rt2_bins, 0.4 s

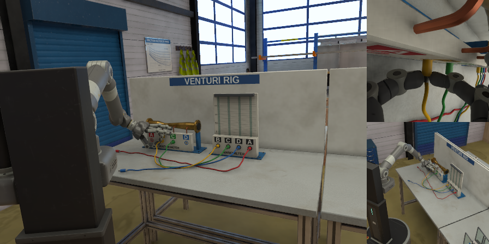R 731 -235 58, 3 -81 -59, -31 -57 76, 7, tips 0 -18 158, 30 94 177, 0 12 161, -30 95 177. Base. Camera -824 -317 479, 98 -4 -20, -5 -100 -6

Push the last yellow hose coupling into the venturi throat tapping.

0 128 128 128 128 128 128 222 128 119 129 128 134 125 128 138 129 128 134 125 128 128 128
